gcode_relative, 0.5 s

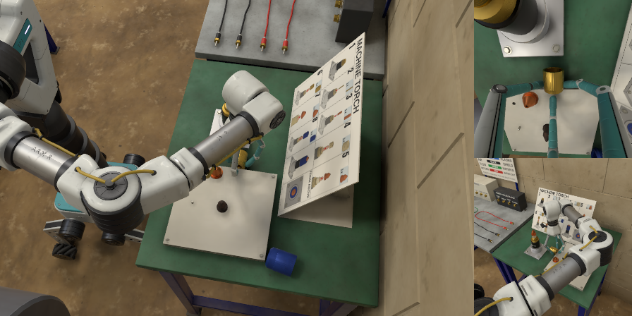R 576 -94 868, -7 -10 -99, 82 -57 0, 36, tips 0 -27 199, 24 16 200, -14 9 197. Camera 670 -634 1912, -8 47 -88, 99 13 -2

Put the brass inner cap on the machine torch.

G91 G1 X8.2 Y-0.5 Z-0.4 A3.3 B-2.3 C-0.1 S20.6
